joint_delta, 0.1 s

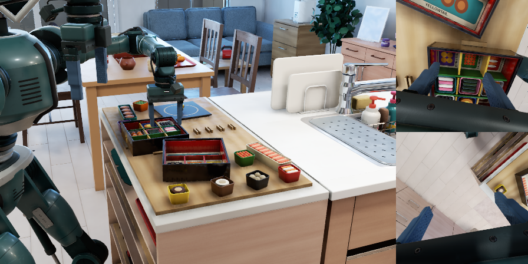R joints -21 135 46 97 -47 98 -143, 391 -273 360, 0 0 -100, 0 100 0, 110. L joints 92 56 -90 115 -89 91 -7, 408 229 104, -1 0 -100, -91 -41 1, 76. Torso joints 380. Base. Camera 750 -1057 590, -17 92 -37, 98 18 0

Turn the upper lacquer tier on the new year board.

R500499500500500500500500 L489389503397492492473500 B500500500
